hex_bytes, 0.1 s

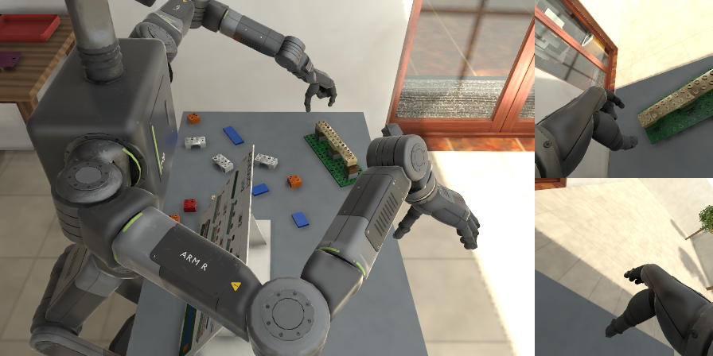R 302 641 534, 0 100 0, 100 0 2, 96, tips 15 -12 123, 21 106 124, 4 106 125, -13 107 122, -28 104 102. L 167 808 1191, 0 100 1, -92 0 -38, 41, tips 15 -8 125, 15 -85 126, 7 -43 74, -10 -40 66, -21 -38 59. Base. Camera 1688, 0 69 73, 100 0 0

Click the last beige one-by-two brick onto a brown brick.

8008008008008008000008008008008008008008008008008008008008008008007EC8038018058077FF921800800800800800800800800800800800800800800800800800800
